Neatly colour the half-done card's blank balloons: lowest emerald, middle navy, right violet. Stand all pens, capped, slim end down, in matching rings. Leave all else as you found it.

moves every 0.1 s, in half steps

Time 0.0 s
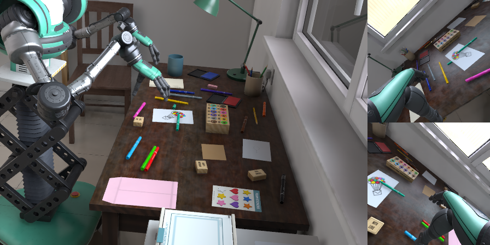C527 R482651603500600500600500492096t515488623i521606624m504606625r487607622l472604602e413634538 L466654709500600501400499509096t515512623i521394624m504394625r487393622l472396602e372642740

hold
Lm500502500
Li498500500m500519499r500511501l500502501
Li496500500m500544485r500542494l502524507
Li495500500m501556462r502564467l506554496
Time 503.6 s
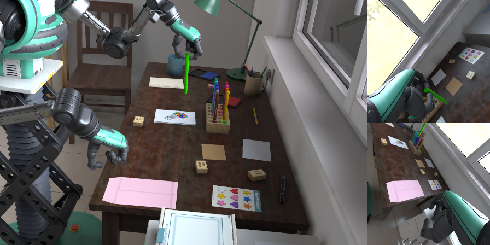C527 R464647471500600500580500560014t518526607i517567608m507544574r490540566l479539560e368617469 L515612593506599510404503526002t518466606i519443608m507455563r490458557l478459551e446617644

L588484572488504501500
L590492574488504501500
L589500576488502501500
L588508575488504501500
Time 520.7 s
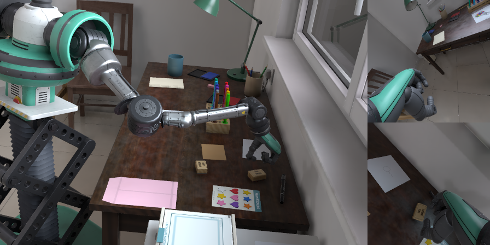C527 R577680540477597502596522515014t518526607i517567608m507544574r490540566l479539560e483630514 L347647725500600500415500448014t517473607i517433608m507457574r490460566l479461560e297641650

R542516438492536486500
R537514442493536483500
R528510446493534480500
R522506452493532480500
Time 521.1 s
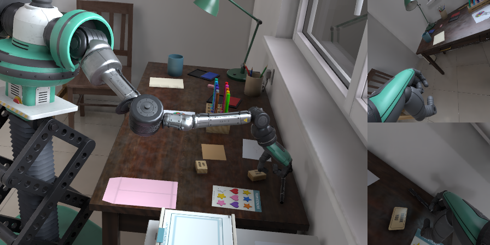C527 R585683529486599502599514493014t518526607i517567608m507544574r490540566l479539560e484630515 L347647725500600500415500448014t517473607i517433608m507457574r490460566l479461560e297641650

R513506463493528480500
R504508475496524483500
R499514488497514490500
R499516496
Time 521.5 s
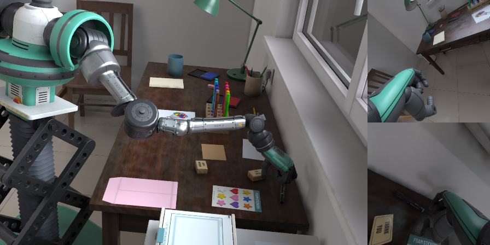C527 R587685522499600500597501474014t518526607i517567608m507544574r490540566l479539560e480633514 L347647725500600500415500448014t517473607i517433608m507457574r490460566l479461560e297641650

R500512500
R500506500
hold
hold
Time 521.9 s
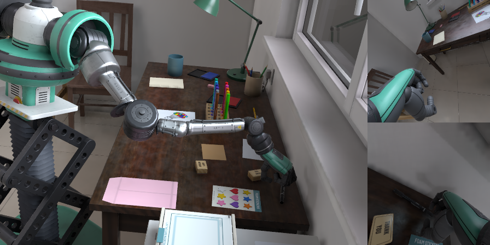C527 R587687522500600500596500473014t518526607i517567608m507544574r490540566l479539560e480633514 L347647725500600500415500448014t517473607i517433608m507457574r490460566l479461560e297641650

R510504503t500503500i500498500
R521512505t500503499i500497499m500500499l500500499
R529522506t500502500i500498500m499500500l500500499
R529530506500498500500t500502499i501497499m500500499
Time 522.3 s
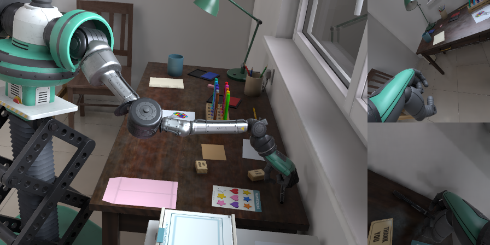C527 R590689523499600500596501473011t518528606i517565608m507544574r490540566l479539559e484633517 L347647725500600500415500448014t517473607i517433608m507457574r490460566l479461560e297641650

R522530504t499500500i500500501m500500501l500500501
R514528502t500501499i501497499m500499500l501500500
R506524501t500499500i500501500m500500501l500500501
R500518500
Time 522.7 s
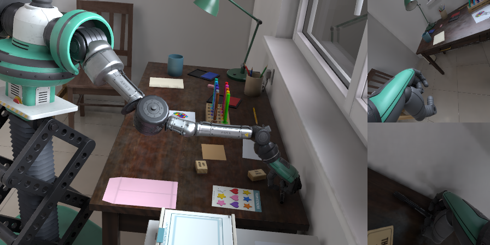C527 R594695524499600500597501474009t518530606i518563607m506543574r490540566l479539559e487633522 L347647725500600500415500448014t517473607i517433608m507457574r490460566l479461560e297641650

R500510500
Ri499501500
hold
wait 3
R500502500
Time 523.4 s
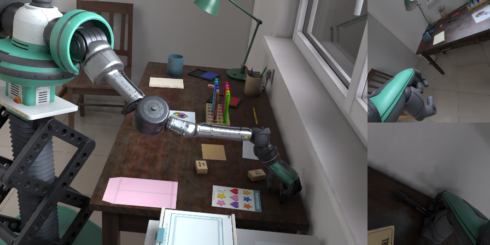C527 R594697524500600500597500474011t518529606i517565607m506544575r490540566l479539560e487633523 L347647725500600500415500448014t517473607i517433608m507457574r490460566l479461560e297641650

hold
R500502500t500505500i501495500
hold
hold
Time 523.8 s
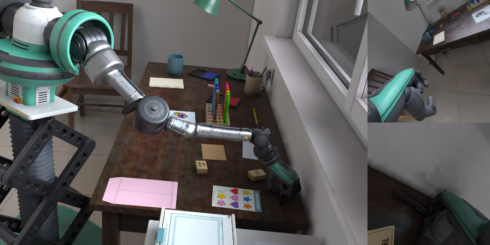C527 R594697524500600500597500474006t518532606i518562608m506544575r490540566l479539560e487633523 L347647725500600500415500448014t517473607i517433608m507457574r490460566l479461560e297641650

Ri500495500
Ri500495500
Rt500501500
Rt500502500i501495500
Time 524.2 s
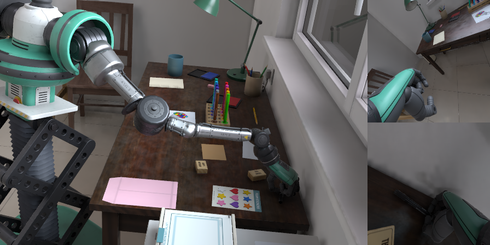C527 R594697524500600500597500474002t518534606i518557608m506544575r490540566l479539560e487633523 L347647725500600500415500448014t517473607i517433608m507457574r490460566l479461560e297641650

Rt500500499i500499500
R497502500t501503498i501496497m500500498r500500499l500500498
Rt501507496i501493495m500500497r500500497l501500497
R500502500t501509496i502492495m500500497
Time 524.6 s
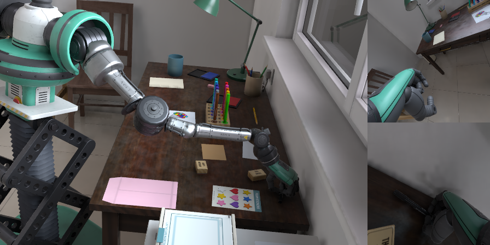C527 R594697524500600500597500474001t518534606i519557607m507544573r490540565l479539558e487633523 L347647725500600500415500448014t517473607i517433608m507457574r490460566l479461560e297641650

R500502500t501509496i502491496m500500497r500500497l501501497
R500504500m500500497r500500497
Rm500500497l500500498
R500504500m500500497r500500497l500500498
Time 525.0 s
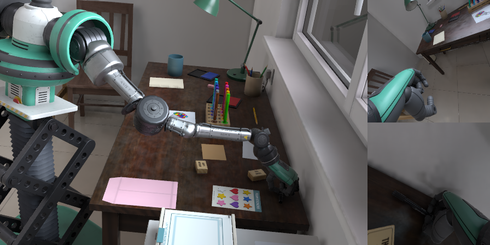C527 R594697524500600500597500474001t518534606i520556608m507544569r490540561l479540555e487633523 L347647725500600500415500448014t517473607i517433608m507457574r490460566l479461560e297641650

hold
Rm500500497r500500497l500501498
hold
Rm500500497r500501498l500501498
R498498501
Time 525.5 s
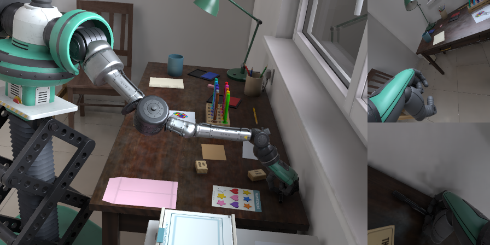C527 R594697524500600500597500474001t518534606i520556608m507544565r490540558l479541553e487633523 L347647725500600500415500448014t517473607i517433608m507457574r490460566l479461560e297641650

R496486501m500501498l500501498
R493470500i500491495m500501498r499501499
R488452501
R482444506502496499500
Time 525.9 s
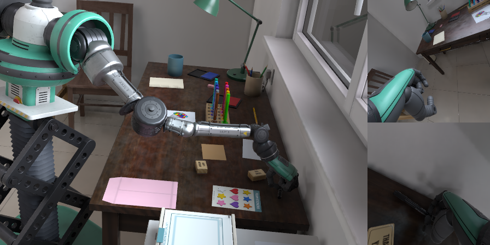C527 R593692524500600500597500474002t518534607i518556608m507545563r490542557l478542551e485633519 L347647725500600500415500448014t517473607i517433608m507457574r490460566l479461560e297641650

R475440513505490497500t501510495r500502499
R461446528508486497500
R442454546509484496500
R428464561508486497500
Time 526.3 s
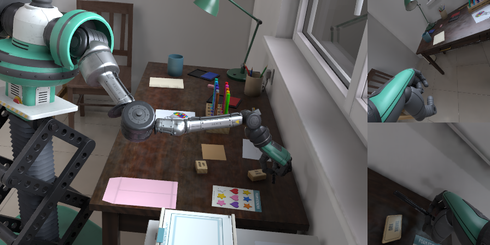C527 R585681530502600504598498482002t518534607i518556608m507545563r490543556l478542551e477635512 L347647725500600500415500448014t517473607i517433608m507457574r490460566l479461560e297641650

R422474570506488498500e444524476 L500500500
R423482575504490499500e451520483
R423490577503492500500e456520490
R423494577e460520496
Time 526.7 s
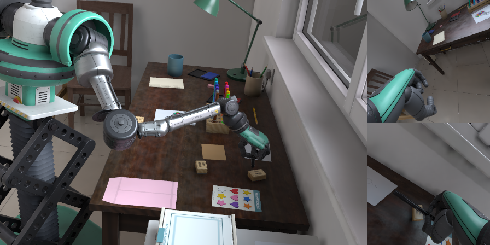C527 R569676544504600507599497489002t518534607i518556608m507545563r490543556l478542551e466639508 L347647725500600500415500448014t517473607i517433608m507457574r490460566l479461560e297641650

R421498579502496503500e464520498
R421500579e470518502
R422504580501496502500e475516503
R423504582498498501500
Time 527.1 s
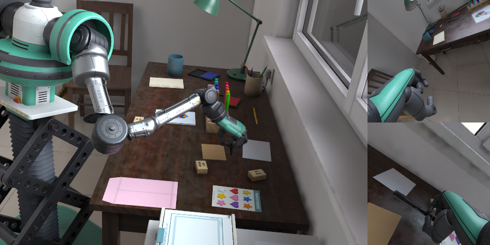C527 R553676560503600508600497491002t518534607i518556608m507545563r490543556l478542551e459643508 L347647725500600500415500448014t517473607i517433608m507457574r490460566l479461560e297641650

R422508580
R424508579
R424512576500502503500
R425514578497504502500e507514520
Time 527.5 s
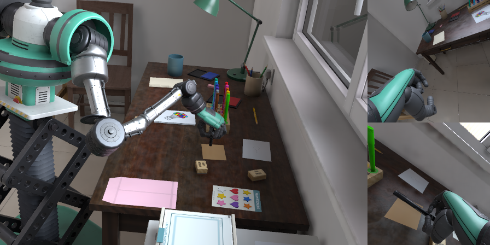C527 R537678575503600507600498491002t518534607i518556608m507545563r490543556l478542551e456647510 L347647725500600500415500448014t517473607i517433608m507457574r490460566l479461560e297641650

R425516578497506502500e515514524
R427520577497506502500
R429526573497508502500
R436530568495510503500
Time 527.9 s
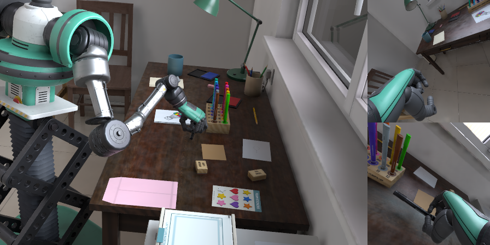C527 R522682591502600504599498486002t518534607i518556608m507545563r490543556l478542551e459651516 L347647725500600500415500448014t517473607i517433608m507457574r490460566l479461560e297641650

R446534558495512503500
R461536542495514503500
R474538526497514502500
R488536514497510502500
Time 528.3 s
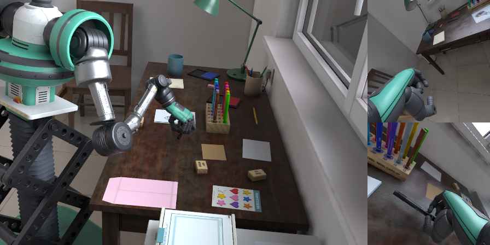C527 R513689600501600500597499477002t518534607i518556608m507545563r490543556l478542551e459656526 L347647725500600500415500448014t517473607i517433608m507457574r490460566l479461560e297641650

R495536503500506503500
R500530500
R499526498e498498494
R500518500
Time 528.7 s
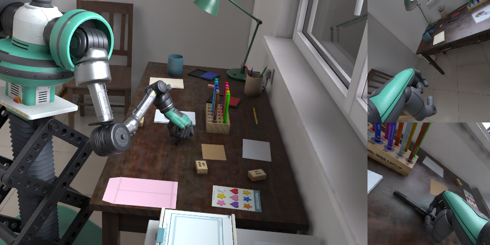C527 R512695601500600500597500474002t518534607i518556608m507545563r490543556l478542551e458658527 L347647725500600500415500448014t517473607i517433608m507457574r490460566l479461560e297641650

hold
R500502500
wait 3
R501502502
hold
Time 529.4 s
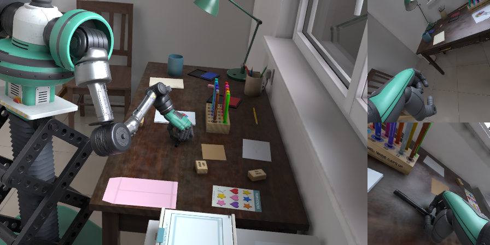C527 R512697601500600500597500474002t518534607i518556608m507545563r490543556l478542551e458657527 L347647725500600500415500448014t517473607i517433608m507457574r490460566l479461560e297641650

hold
R502502499
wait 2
Rt500505497i501495497
Rt499500500i500499500
Rt500499500i500501500
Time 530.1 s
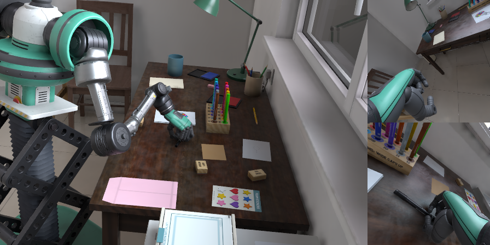C527 R512697601500600500597500475002t518534607i518556608m507545563r490543556l478542551e458657527 L347647725500600500415500448014t517473607i517433608m507457574r490460566l479461560e297641650

R500502500t500498500i500502500
Rt500497500i499503500
Rt500496501i499503500
Rt500492501i499510499m500499504r500498504l500499503
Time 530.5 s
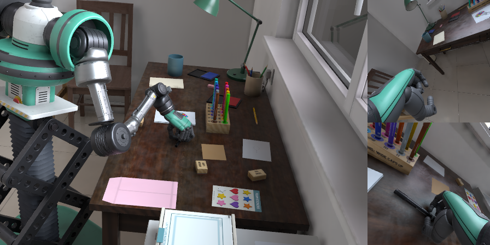C527 R512697601500600500597500474007t518530607i518560608m507545563r490543556l478542551e458657527 L347647725500600500415500448014t517473607i517433608m507457574r490460566l479461560e297641650

Rt500494500m500499506r500499503
Rt499497499r500498507l501498506
Ri500502500m500500506r500500504l500499504
Rm500500506r500500504l500500503
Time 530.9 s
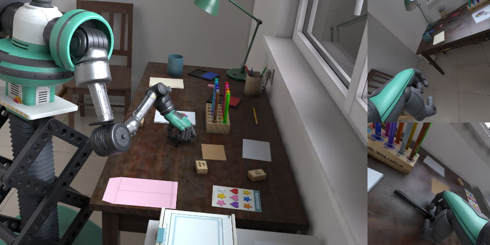C527 R512697601500600500597500474015t517526606i517568607m507544570r490541562l478540557e458657527 L347647725500600500415500448014t517473607i517433608m507457574r490460566l479461560e297641650

Rt500501500r500500502l500500502
Rr500500502
hold
Rr500499502l501500501
R500488500
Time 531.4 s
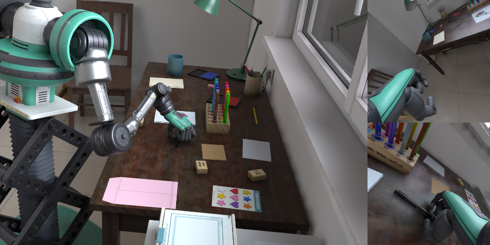C527 R512697601500600500597500474014t517526606i517568608m507544574r490541565l479540558e458657527 L347647725500600500415500448014t517473607i517433608m507457574r490460566l479461560e297641650

R500470500
R500454500l500499501
R498448501
R500454500
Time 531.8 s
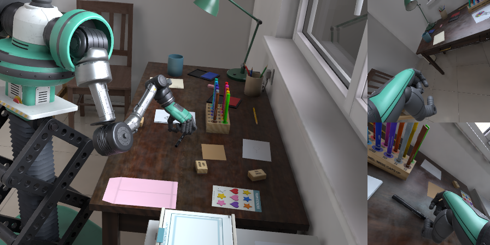C527 R512688601500600500597500474014t517527606i517568608m507544574r490540566l479539559e459657528 L347647725500600500415500448014t517473607i517433608m507457574r490460566l479461560e297641650

R500464500
R500478500
R500490500
hold
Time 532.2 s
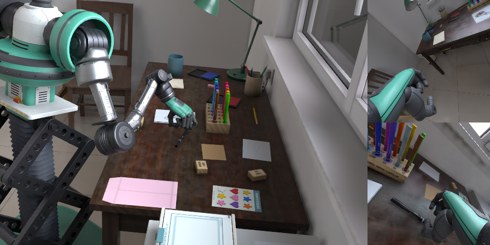C527 R512684601500600500597500475014t517527606i517568608m507544574r490540566l479539560e460657529 L347647725500600500415500448014t517473607i517433608m507457574r490460566l479461560e297641650

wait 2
B501503497
B504509490
B508517482
R498498504499500498500 B511525475
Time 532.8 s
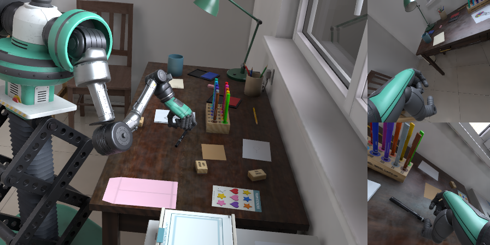C527 R511684600499600501596501472014t517527606i517568608m507544574r490540566l479539560e457657530 L350646728500600500413500450014t517473607i517433608m507457574r490460566l479461560e297641655

B514532468
B517538461
B521543455
B523548449
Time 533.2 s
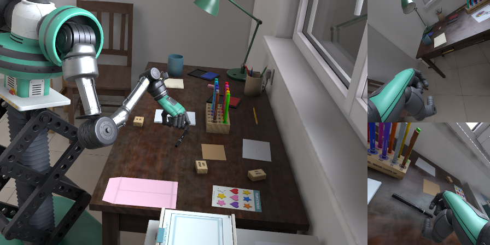C527 R505684602500600500593500462014t517527606i517568608m507544574r490540566l479539560e444657537 L358646746500600500409500459014t517473607i517433608m507457574r490460566l479461560e298641678

B526553444
B528557439
B531561436
B532564432
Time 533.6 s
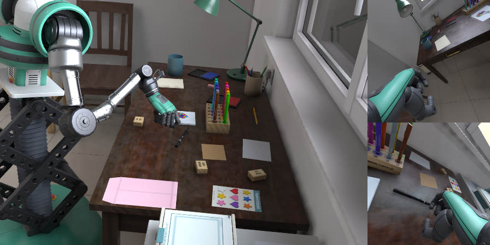C527 R498684604500600500586500449014t517527606i517568608m507544574r490540566l479539560e426657551 L373646768500600500404500473014t517473607i517433608m507457574r490460566l479461560e305641715

B533566430
B534567428
B535568428
B535569427
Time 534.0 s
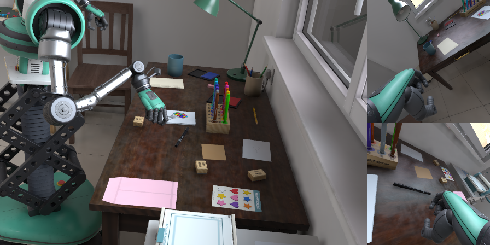C527 R487684610500600500573500431014t517527606i517568608m507544574r490540566l479539560e407657571 L402647798500600500400500495014t517473607i517433608m507457574r490460566l479461560e322641756

B534568428
B533566430
B532564432
B530561435
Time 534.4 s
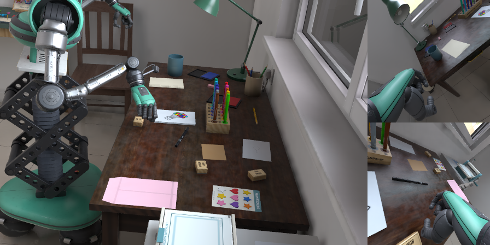C527 R479684616500600500559500419014t517527606i517568608m507544574r490540566l479539560e392657595 L429647817500600500401500513014t517473607i517433608m507457574r490460566l479461560e346641793

B528557439
B526553444
B524549449
B521544454
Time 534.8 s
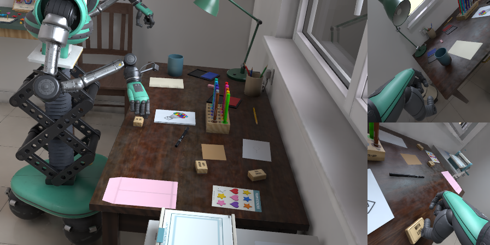C527 R473684623500600500545500411014t517527606i517568608m507544574r490540566l479539560e384657616 L458647829500600500404500529014t517473607i517433608m507457574r490460566l479461560e371641819

B517537461
B514531467
B511524475
B508518482
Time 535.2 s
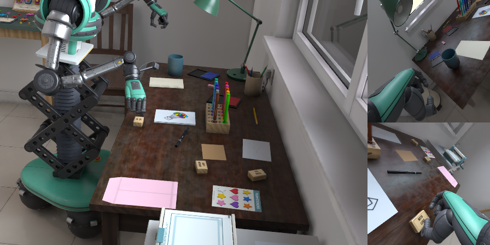C527 R470684628500600500535500406014t517527606i517568608m507544574r490540566l479539560e381657630 L477647834500600500408500540014t517473607i517433608m507457574r490460566l479461560e388641833

B504510490
hold
hold
hold
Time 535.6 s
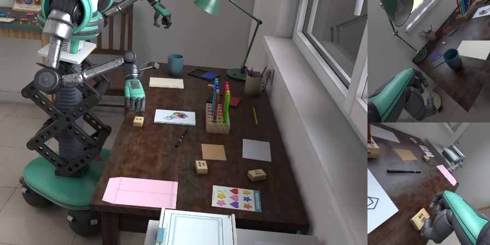C527 R470684629500600500532500405014t517527606i517568608m507544574r490540566l479539560e381657632 L481647835500600500409500542014t517473607i517433608m507457574r490460566l479461560e391641835

hold
hold
hold
hold
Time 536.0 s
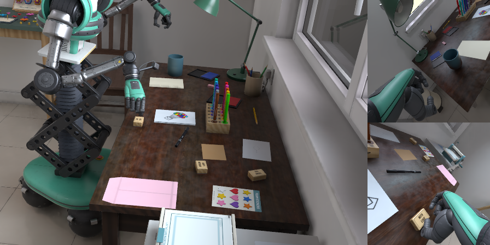C527 R470684629500600500532500405014t517527606i517568608m507544574r490540566l479539560e381657632 L481647835500600500409500542014t517473607i517433608m507457574r490460566l479461560e391641835

hold
R511496502501492502500
R527490503502484503500
R547484503503474505500
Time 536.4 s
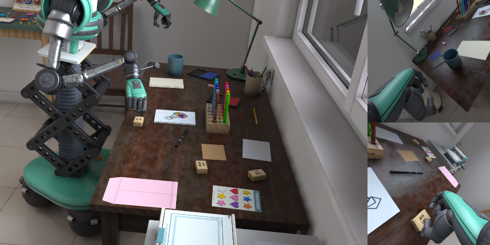C527 R471684629499600500536501407014t517527606i517568608m507544574r490540566l479539560e383657631 L481647835500600500409500542014t517473607i517433608m507457574r490460566l479461560e391641835

R560480504503466505500
R570476504503462505500
R574474501503462505500
R578474499504462502500
